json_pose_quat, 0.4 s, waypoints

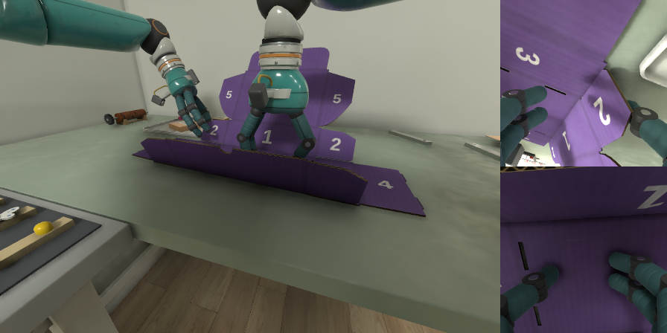R 496 50 819, 0 1 -100, 19 98 1, 48, tips 0 -33 145, 12 32 146, -12 32 146. L 626 233 840, -9 -52 -85, 97 14 -19, 70, tips 0 44 145, 12 -43 145, -12 -43 145. Base. Head 13 25. Camera 186 20 955, 88 21 -42, 23 -97 0
{"right": {"position": [0.496, 0.050, 0.819], "rotation": [0.001, 0.095, 0.995, 0.003], "gripper": 0.048, "thumb": [0.000, -0.033, 0.145], "index": [0.012, 0.032, 0.146], "middle": [-0.012, 0.032, 0.146]}, "left": {"position": [0.626, 0.233, 0.840], "rotation": [0.137, 0.610, 0.742, -0.240], "gripper": 0.070, "thumb": [0.000, 0.044, 0.145], "index": [0.012, -0.043, 0.145], "middle": [-0.012, -0.043, 0.145]}, "base": [0.000, 0.000, 0.000], "head": [0.228, 0.437]}

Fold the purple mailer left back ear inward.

{"right": {"position": [0.496, 0.052, 0.811], "rotation": [0.000, 0.094, 0.996, 0.005], "gripper": 0.053, "thumb": [0.000, -0.031, 0.145], "index": [0.012, 0.038, 0.147], "middle": [-0.012, 0.038, 0.147]}, "left": {"position": [0.601, 0.234, 0.852], "rotation": [0.137, 0.610, 0.742, -0.241], "middle": [-0.012, -0.043, 0.146]}}
